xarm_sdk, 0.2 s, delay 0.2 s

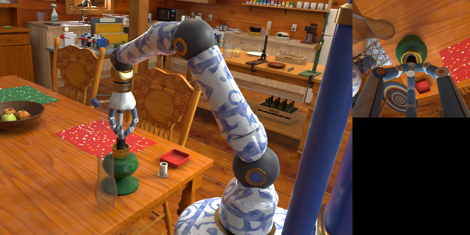R 529 -96 211, -1 1 -100, 44 -90 -1, 19, tips 0 -17 145, 16 9 145, -15 8 145. Base. Camera -32 684 654, 39 -84 -37, -89 -45 8
arm.set_servo_cartesian([529.4, -95.7, 211.1, -179.6, 0.1, 25.9])
arm.set_gripper_position(113)
arm.move_thumb(0.0, -17.1, 145.4)
arm.move_index(16.0, 9.0, 145.3)
arm.move_middle(-14.6, 8.3, 145.0)
base.move(0.0, 0.0, 0.0)

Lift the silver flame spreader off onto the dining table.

arm.set_servo_cartesian([529.1, -95.8, 228.8, -179.6, 0.1, 25.4])
arm.set_gripper_position(12)
arm.move_thumb(0.0, -10.4, 143.3)
arm.move_index(6.3, 3.4, 141.5)
arm.move_middle(-7.0, 4.2, 142.1)
base.move(0.2, -0.1, 0.0)
